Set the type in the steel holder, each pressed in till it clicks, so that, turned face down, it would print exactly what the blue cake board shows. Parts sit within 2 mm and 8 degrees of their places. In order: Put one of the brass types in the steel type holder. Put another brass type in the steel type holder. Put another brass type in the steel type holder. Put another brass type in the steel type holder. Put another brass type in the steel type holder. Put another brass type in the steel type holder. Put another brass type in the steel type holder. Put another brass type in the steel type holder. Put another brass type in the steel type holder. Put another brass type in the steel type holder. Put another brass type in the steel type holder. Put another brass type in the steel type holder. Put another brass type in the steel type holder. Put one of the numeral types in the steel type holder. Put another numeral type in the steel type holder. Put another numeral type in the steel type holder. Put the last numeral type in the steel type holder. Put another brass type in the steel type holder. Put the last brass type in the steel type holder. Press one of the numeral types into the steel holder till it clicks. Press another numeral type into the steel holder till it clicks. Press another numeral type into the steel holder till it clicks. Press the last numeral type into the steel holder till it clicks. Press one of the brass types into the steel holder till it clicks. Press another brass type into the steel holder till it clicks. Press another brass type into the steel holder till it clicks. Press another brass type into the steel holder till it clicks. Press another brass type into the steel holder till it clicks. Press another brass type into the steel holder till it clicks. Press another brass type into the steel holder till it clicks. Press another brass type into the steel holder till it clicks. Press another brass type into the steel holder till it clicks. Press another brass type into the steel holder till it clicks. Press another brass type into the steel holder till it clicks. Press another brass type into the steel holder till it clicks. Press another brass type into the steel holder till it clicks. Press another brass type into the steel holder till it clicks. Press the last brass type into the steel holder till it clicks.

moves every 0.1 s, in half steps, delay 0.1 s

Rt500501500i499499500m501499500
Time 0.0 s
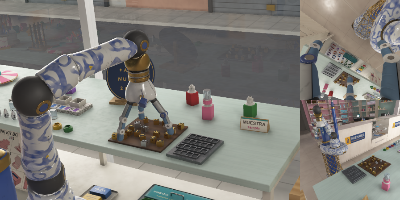C523 R483658575500600500409500541142t500418647i571541647m429541647e423604522

Rt500504500i494496501m506496501
Rt500522506i477487506m523487506
Rt500536507i476486505m524486505
Rt500536505i476486503m524486503
Rt500540497i478487500m522487500
Rt500542488i482490498m518490498
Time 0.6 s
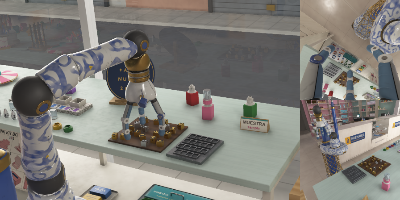C523 R483658575500600500409500541078t500458654i543524652m457524652e423604522

Rt500541482i487493497m513493497
Rt500536475i491495496m509495496
Rt500530470i493496496m507496496
Rt500523473
Rt500514482i498499499m502499499
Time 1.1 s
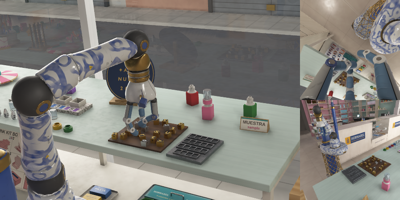C523 R483658575500600500409500541034t500519619i524514647m476514647e423604522

Rt500505487
hold
Rt500500494 B503500500
B510500500
B520500500
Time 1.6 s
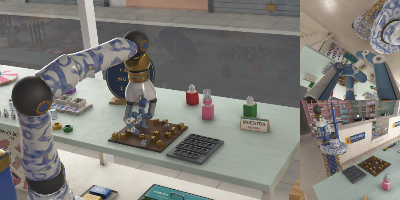C523 R483657575500600500409500541038t500528601i523513647m477513647e423604523

Rt500499499 B529500500
B537500500
B542500500
Rt500500501 B545500500
B545500500
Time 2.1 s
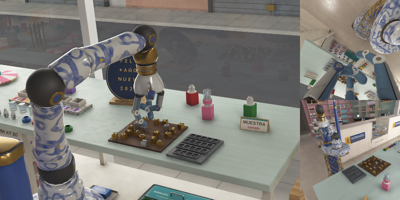C523 R491658592500600500409500541038t500527600i523513647m477513647e431604541

Rt500501502 B544500500
B541500500
B534500500
Rt500500501 B525500500
B516500500
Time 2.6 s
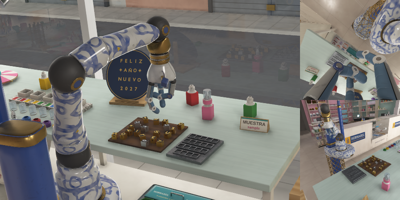C523 R499658610500600500409500541038t500528602i523513647m477513647e438604557

hold
hold
hold
hold
hold
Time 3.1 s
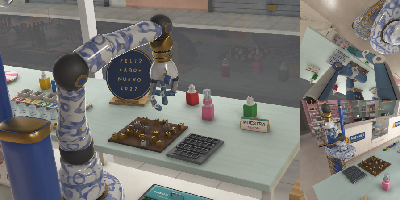C523 R501657613500600500409500541038t500528603i523513647m477513647e440604560

hold
R499500501500502500500
R498508511500512500500
R494516524500526500500
R490532547500550500500
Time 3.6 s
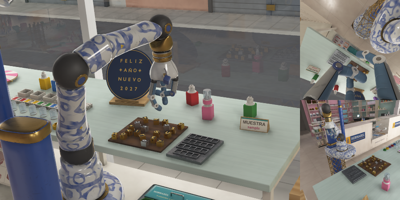C523 R500659615500600500412500547038t500528603i523513647m477513647e439603563

R487546566500572500500
R484556582500588500500
R481562588501596499500
R480564592501600499500
R480564592503600500500
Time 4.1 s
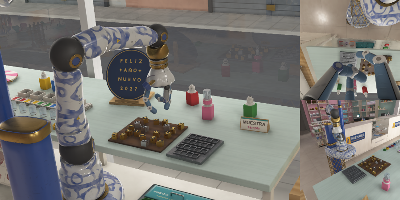C523 R496672634500600499465501594038t500528603i523513647m477513647e435596585

R480564592503600500500
R480564592503602500500
R480564592503600500500
R480564592503600500500
R479564591503600500500
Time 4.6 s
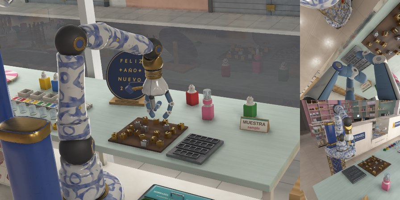C523 R491687655500600499546501589038t500528603i523513647m477513647e435596605

R479562591501600499500e490522598
R479562593501600499500e484530603
R477564592503598500500e482538602
R480560586503594500500
R482552578503586500500
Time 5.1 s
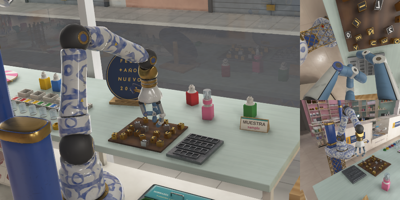C523 R486706681500600499599501510038t500528603i523513647m477513647e432605637

R487538557503562500500
R492524536503538500500
R495510517503518500500
R498502506501506499500
hold
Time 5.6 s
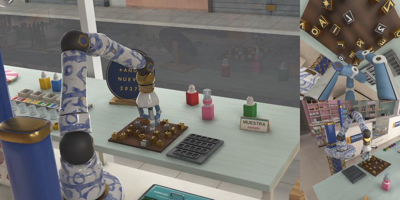C523 R483713691500600499595500469038t500528603i523513647m477513647e430611646

hold
R499514492501504501500
R500528484500508500500
R501532487
R500530494
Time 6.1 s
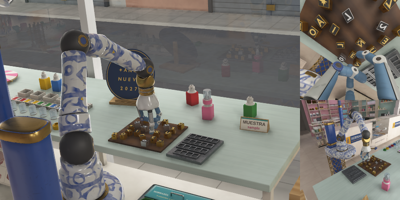C523 R483717689500600500594500466038t500528603i523513647m477513647e430611647

R500530500
R500526500
R500516500
R500510500
R500506500
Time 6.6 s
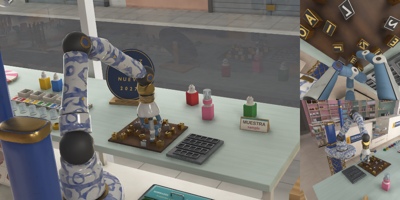C523 R483723689500600499594500466038t500528603i523513647m477513647e431614649

hold
hold
hold
Ri492495500m508495500
hold
hold
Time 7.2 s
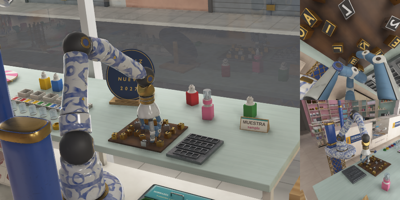C523 R483723689500600499594500466033t500528603i520511647m480511647e431614650

Ri494497499m507497499
Ri492497498m509496498
Ri489496497m512496496
R500500500i486496495m514496494
Ri484497493m516497493
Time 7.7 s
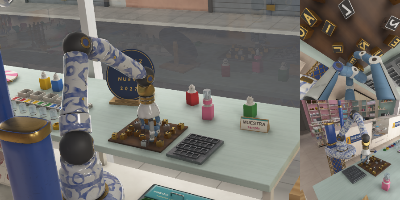C523 R483723689500600500594500466029t500528603i518508648m483508648e431614649

Ri482498491m517498491
hold
hold
hold
R500478500
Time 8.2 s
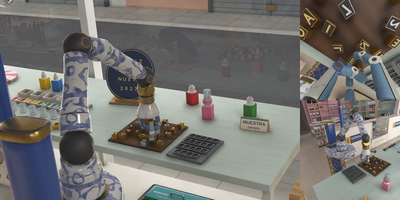C523 R483723689500600500594500466028t500528603i517508647m483508647e431614650

R500458500
R503450497500496500500
R510452498500488500500
R524464497500468500500
R538478493500446500500
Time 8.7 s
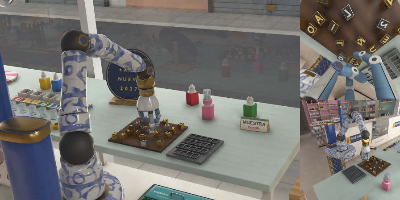C523 R485713689500600500596500472028t500528603i517508647m483508646e432610644

R553490491500424500500
R565496490500408500500
R570500490500402500500
R572500489500398500500e553512504
R570500487500398500500
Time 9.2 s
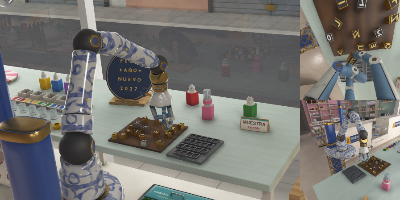C523 R500711687500600500589500546028t500528603i517508647m483508646e445611644

R569498489500398500500
R569500489500400500500
R572500489501398499500
R572500489503400500500
R569498489503400500500
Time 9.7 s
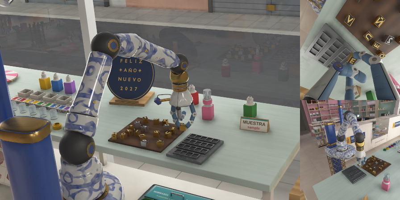C523 R519711684500600500516500599028t500528603i517508647m483508646e460616642

R569498489501400499500
R569500489501398499500
R567502490501404499500
R559504491501416499500
R541504493501438499500e530522497
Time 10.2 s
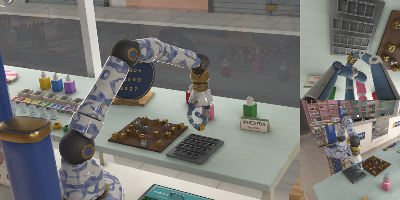C523 R537712681500600500433500574028t500528603i517508647m483508646e475623639

R525504496501460499500
R513500498501480499500
hold
hold
hold
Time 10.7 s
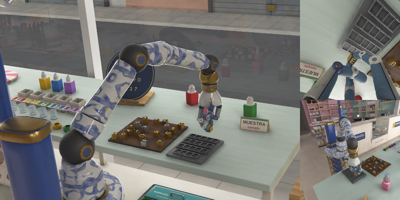C523 R542712680500600500416500555028t500528603i517508647m483508646e477625638

R497512495500506500500
R495524490500510500500
R497528492500508500500
R500526497
R500524500
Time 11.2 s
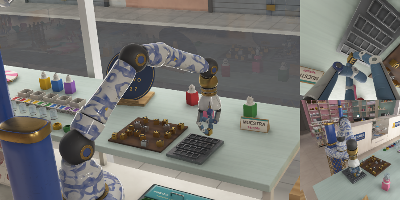C523 R541717679500600501419500559028t500528603i517508647m483508646e478625639

R500522500
R500518500
R500514500
hold
hold
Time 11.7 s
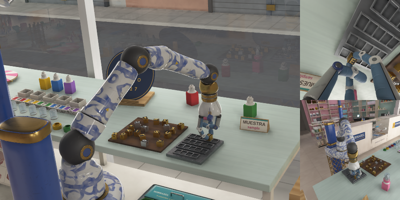C523 R541722679500600500419500559028t500528603i517508647m483508646e479627639

hold
hold
Ri507504500m492505500
Ri512507499m489507499
Ri511506498m489506498
R500500500i507504500m493504500
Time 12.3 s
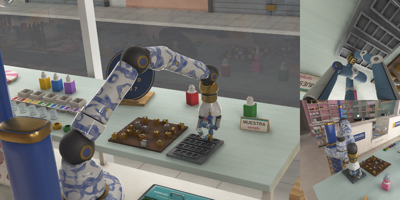C523 R541722679500600500419500559036t500528603i522511646m478511646e479627639

Ri499501501m501500501
Ri496499501m504499501
Rm505499501
Ri497499500
hold
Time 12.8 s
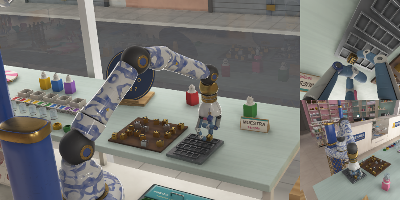C523 R541722679500600500419500559040t500528603i524513646m476514646e479627640

hold
R499488499
R497474500
R490468502500502500500
R478472504499508501500
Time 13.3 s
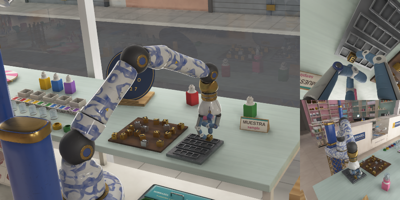C523 R541719679500600501419500559039t500528603i523513646m477514647e477625639

R444478512499518501500
R408486520499528499500
R373492529499540499500
R352498532499546501500
R345500534499550501500
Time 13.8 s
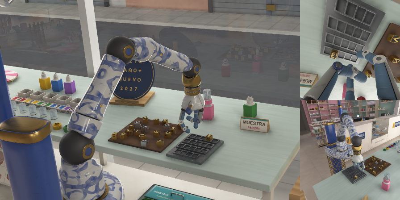C523 R518715684501600500436500577038t500528603i523513646m477514647e460613639

R345500534499550501500
R352504532500546503500
R366510528500542503500e432484501
R403514519499530501500
R440514514499520501500
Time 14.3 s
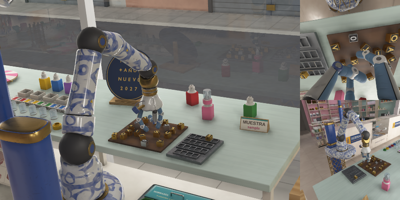C523 R481716692501600500472500596039t500528603i523513646m477514647e441607638

R473508506
R490502502
hold
hold
R501512499500502500500
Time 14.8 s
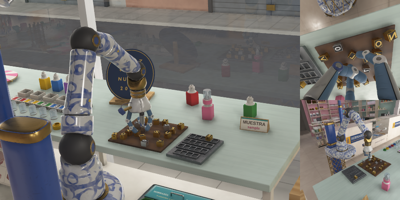C523 R475718693500600500478500598039t500528603i523513646m477514647e440607638

R503524497
R503528497500502500500
R501522499
R500512500
hold
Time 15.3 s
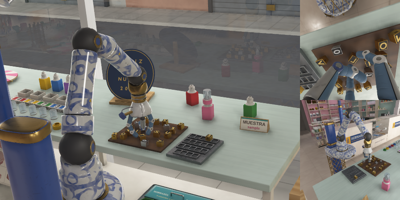C523 R475723692500600500480500598038t500528603i523513646m477514647e441609641

hold
hold
Ri492496500m508495500
hold
hold
Ri494497500m506497499
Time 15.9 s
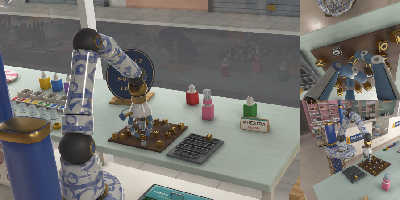C523 R475723693500600500480500598031t500528603i518510647m481510647e441609641

Ri491496499m509496498
Ri488495497m512496496
Ri486495495m514496495
Ri485496493m517497493
Ri484497492m519498491
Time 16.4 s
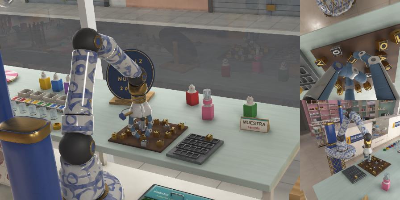C523 R475723693500600500480500598029t500528603i517508648m482508648e441609641

hold
hold
hold
R500482500
R501462499
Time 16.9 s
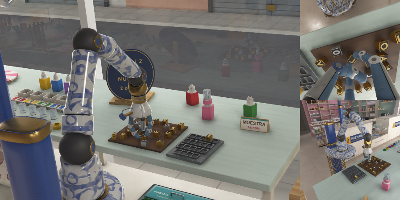C523 R475723692500600500480500598028t500528603i518507647m483507647e441609641

R504452498500504500500
R510454498500512500500
R530464497500534500500
R551476494500560500500
R573490490500586500500
